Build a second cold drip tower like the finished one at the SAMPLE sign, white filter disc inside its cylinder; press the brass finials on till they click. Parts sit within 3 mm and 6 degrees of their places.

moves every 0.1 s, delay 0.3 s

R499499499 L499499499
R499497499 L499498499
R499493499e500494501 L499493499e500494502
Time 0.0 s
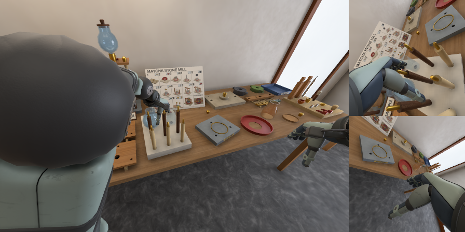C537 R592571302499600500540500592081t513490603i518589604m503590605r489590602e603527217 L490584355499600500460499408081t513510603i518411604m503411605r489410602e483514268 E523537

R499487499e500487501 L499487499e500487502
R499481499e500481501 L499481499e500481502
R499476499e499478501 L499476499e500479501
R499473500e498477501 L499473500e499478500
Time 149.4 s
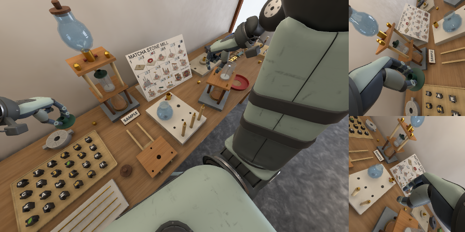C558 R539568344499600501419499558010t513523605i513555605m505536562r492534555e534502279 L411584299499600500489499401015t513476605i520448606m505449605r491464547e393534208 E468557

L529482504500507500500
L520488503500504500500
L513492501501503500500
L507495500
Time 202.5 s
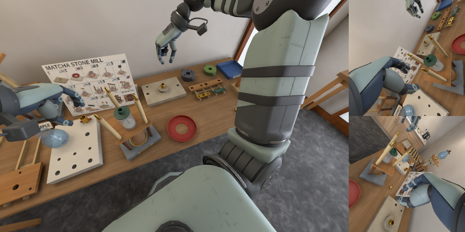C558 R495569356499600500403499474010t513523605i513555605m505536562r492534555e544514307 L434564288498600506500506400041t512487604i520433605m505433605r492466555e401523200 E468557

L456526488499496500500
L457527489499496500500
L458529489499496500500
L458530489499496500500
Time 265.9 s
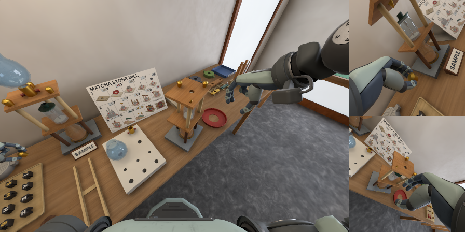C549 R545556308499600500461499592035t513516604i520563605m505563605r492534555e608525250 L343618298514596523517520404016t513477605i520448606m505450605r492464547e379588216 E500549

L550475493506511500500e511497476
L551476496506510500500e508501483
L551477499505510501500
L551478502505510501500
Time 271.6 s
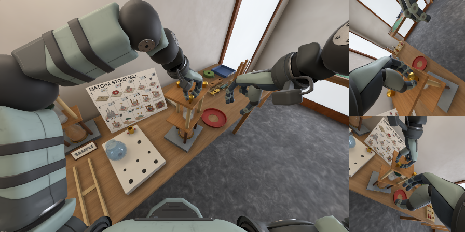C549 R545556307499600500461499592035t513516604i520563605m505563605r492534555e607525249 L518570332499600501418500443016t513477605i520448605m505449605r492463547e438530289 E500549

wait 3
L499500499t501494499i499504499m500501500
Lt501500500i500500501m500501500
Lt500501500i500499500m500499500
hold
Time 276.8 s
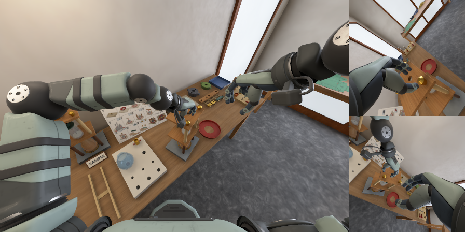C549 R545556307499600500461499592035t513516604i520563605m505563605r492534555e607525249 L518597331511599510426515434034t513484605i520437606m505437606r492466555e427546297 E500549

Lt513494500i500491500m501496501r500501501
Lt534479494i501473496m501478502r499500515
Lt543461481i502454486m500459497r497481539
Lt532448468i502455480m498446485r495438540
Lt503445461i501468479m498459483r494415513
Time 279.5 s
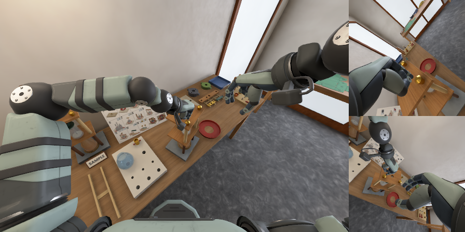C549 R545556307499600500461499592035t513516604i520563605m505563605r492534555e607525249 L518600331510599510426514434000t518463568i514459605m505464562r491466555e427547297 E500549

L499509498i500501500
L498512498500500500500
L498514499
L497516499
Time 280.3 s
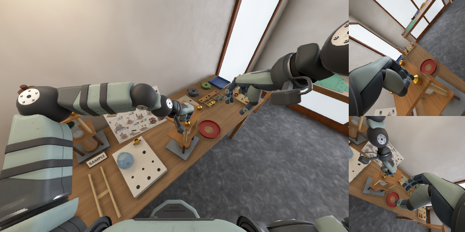C549 R545557307499600501461499592035t513516604i520563605m505563605r492534555e607526251 L518604332513598512427517434000t518463568i515462604m505464562r491466555e427550299 E500549

hold
Li499497501
hold
L497512497
L497506497i499496501
L497496499i499495501
L497485502e500494498
L495480510i499495501e499496498
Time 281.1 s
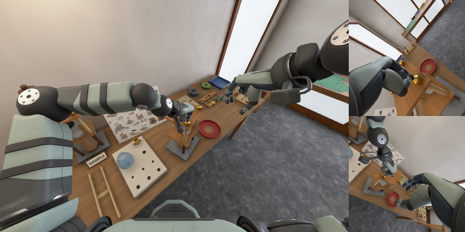C549 R545556308499600500461499592035t513516604i520563605m505563605r492534555e607526251 L518604332513599511426517434000t518463568i515461604m505464562r491466555e427549299 E500549

L490486524i500498501
L486495534i500499500
L484500538
L485501537i500501500
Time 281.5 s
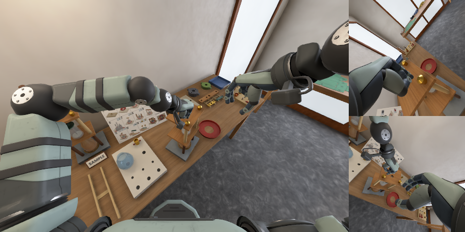C549 R545556307499600500461499592035t513516604i520563605m505563605r492534555e607525249 L517599334511599510426515434000t518463568i514460604m505464562r491466555e426547297 E500549

L487500532
L490500524
L494501515
L496502507
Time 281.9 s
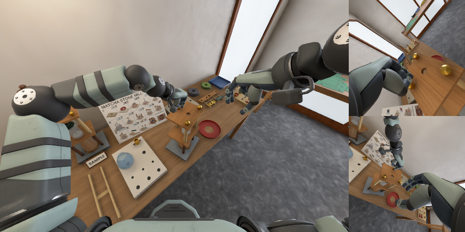C549 R545556307499600500461499592035t513516604i520563605m505563605r492534555e607525249 L510598351511599510426515434000t518463568i514459605m505464562r491466555e426550298 E500549

L498501502
L499500500
hold
hold
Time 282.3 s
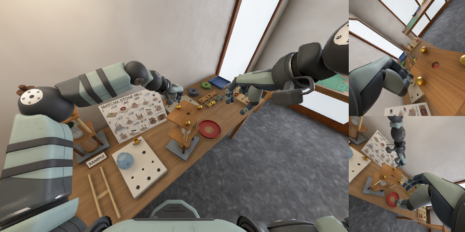C549 R545556307499600500461499592035t513516604i520563605m505563605r492534555e607525249 L508599358511599510426515434000t518463568i515460605m505464562r491466555e427550298 E500549

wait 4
L498504497
L498508496
L498509497
L499508498e500508503
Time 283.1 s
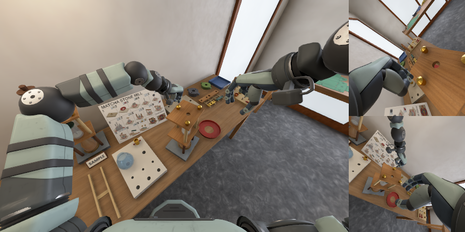C549 R545556307499600500461499592035t513516604i520563605m505563605r492534555e607525249 L508599358511599510426515434000t518463568i515460605m505464562r491466555e427550298 E500549

L499507498e500508503
L499507498
L499510498
L498513499i500499500
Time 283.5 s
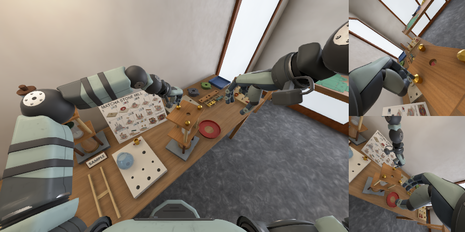C549 R545556307499600500461499592035t513516604i520563605m505563605r492534555e607525249 L508603357511599510426515434000t518463568i515460604m505464562r491466555e426553299 E500549

L497516499
L497518499
L497518499i500499500
Li500498501
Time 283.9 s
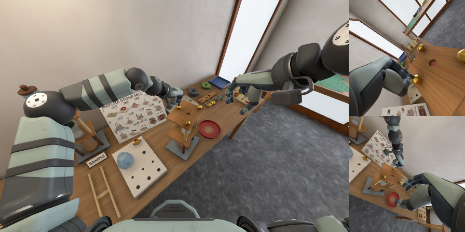C549 R545556307499600501461499592035t513516604i520563605m505563605r492534555e607526250 L508603358513599511426517435000t518463568i515461604m505464562r491466555e425554300 E500549

hold
Li499496502
Li499498501
Li499498501
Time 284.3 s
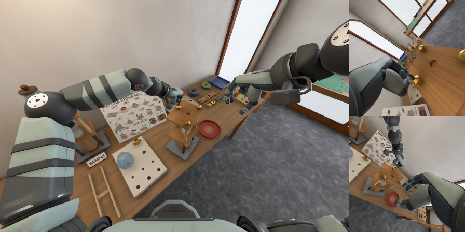C549 R545557308499600501461499592035t513516604i520563605m505563605r492534555e607526251 L509603358513598512427518435000t518463568i515463603m505464562r491466555e425554300 E500549

Li499496501
L497517498
L497510498i499496501
L497502499
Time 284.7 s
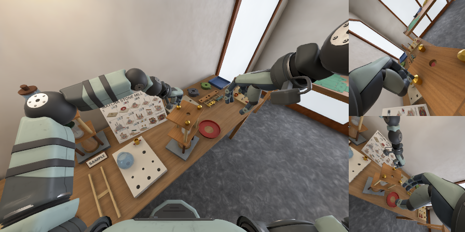C549 R545556308499600501461499592035t513516604i520563605m505563605r492534555e607526251 L509603358513598512426518435000t518463568i515461604m505464562r491466555e425554301 E500549

L501491499i499496501
L507481498i499495501
L522482497i499497501
L535492497i500499501
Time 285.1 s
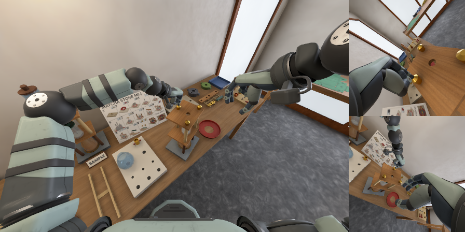C549 R545556308499600500461499592035t513516604i520563605m505563605r492534555e607525250 L508603358512599511426516434000t518463568i514460604m505464562r491466555e425553300 E500549

L541499498i500501500e539501509
L542500500500499500500
L536501500
L529501500
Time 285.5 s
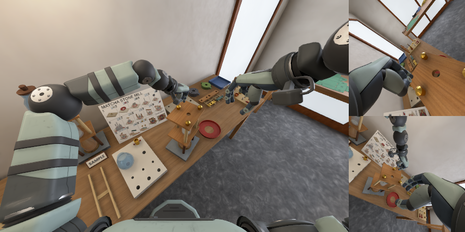C549 R545556307499600500461499592035t513516604i520563605m505563605r492534555e607525249 L519598357511599510426515434000t518463568i514458605m505464562r491466555e438549301 E500549

L520501499
L512502498
L504502498
hold
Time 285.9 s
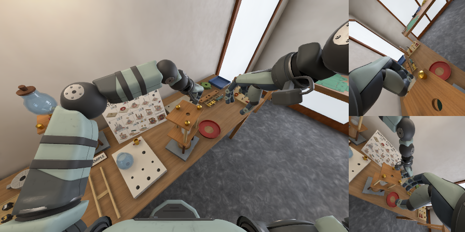C549 R545556307499600500461499592035t513516604i520563605m505563605r492534555e607525249 L532598357511599509426514434000t518463568i514460605m505464562r491466555e448549302 E500549

hold
hold
hold
hold
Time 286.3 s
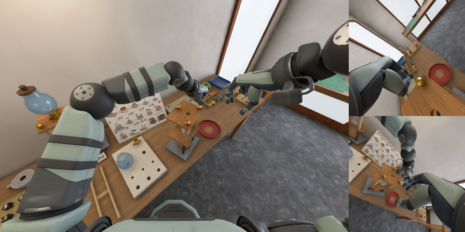C549 R545556307499600500461499592035t513516604i520563605m505563605r492534555e607525249 L536599357511599510427515434000t518463568i514460605m505464562r491466555e452550302 E500549

hold
L497503497
L495507497
L496509497
L498508498
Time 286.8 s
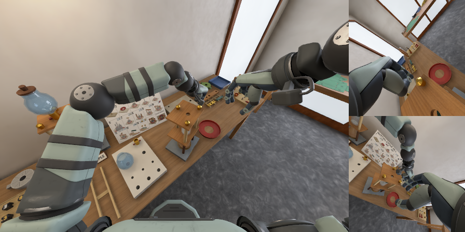C549 R545556307499600500461499592035t513516604i520563605m505563605r492534555e607525249 L536600357511599510427515434000t518463568i514460605m505464562r491466555e452550302 E500549

L499507498
L499507498
L498510498
L498513499
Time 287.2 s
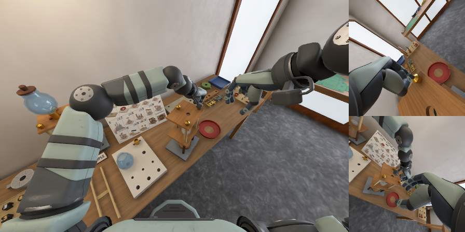C549 R545556307499600500461499592035t513516604i520563605m505563605r492534555e607525249 L535603357511599510427515434000t518463568i515460604m505464562r491466555e450551303 E500549

L498515500i500499500
L497518500
Li500499500
hold
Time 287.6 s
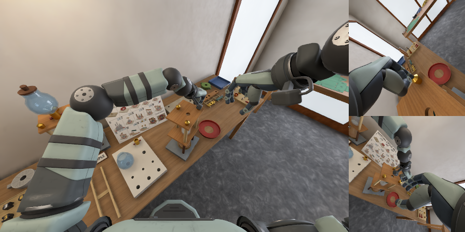C549 R545556307499600501461499592035t513516604i520563605m505563605r492534555e607526250 L536603357513599511427517434000t518463568i514460605m505464562r491466555e450552304 E500549

hold
hold
L497510499
L497503498e503501500
